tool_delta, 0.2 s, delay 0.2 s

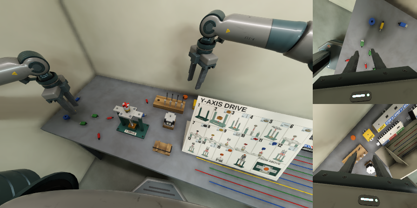R 194 390 470, 0 100 0, 36 0 -93, 61. L -431 483 374, 1 100 -1, -25 1 97, 46. Base. Head 9 50. Camera 1397, 0 77 64, 100 0 0

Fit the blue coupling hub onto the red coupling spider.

R500500500 L597542548499501475500 B500500500 E500499
